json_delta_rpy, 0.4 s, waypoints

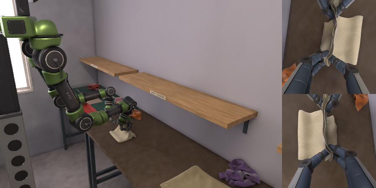R 567 -65 862, 38 34 -86, 91 0 41, 0, tips 0 -7 146, 12 5 148, -12 6 147. L 567 61 864, 39 -35 -85, -91 0 -41, 0, tips 0 5 147, 12 -7 148, -12 -7 147. Base. Camera -125 -1279 1607, 52 78 -33, 83 -56 0

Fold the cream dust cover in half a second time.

{"right": {"position": {"x": 19.1, "y": -0.7, "z": -27.5}, "rotation": {"roll": 0.0, "pitch": 8.0, "yaw": 0.0}, "thumb": {"thumb_x": 0.0, "thumb_y": 18.2, "thumb_z": -9.1}, "index": {"index_x": 0.0, "index_y": -14.8, "index_z": -7.5}, "middle": {"middle_x": 0.0, "middle_y": -13.6, "middle_z": -6.2}}, "left": {"position": {"x": 18.9, "y": -0.6, "z": -27.6}, "rotation": {"roll": 0.1, "pitch": 7.8, "yaw": 0.0}, "thumb": {"thumb_x": 0.0, "thumb_y": -18.2, "thumb_z": -9.4}, "index": {"index_x": 0.0, "index_y": 15.0, "index_z": -7.0}, "middle": {"middle_x": 0.0, "middle_y": 14.8, "middle_z": -6.8}}}
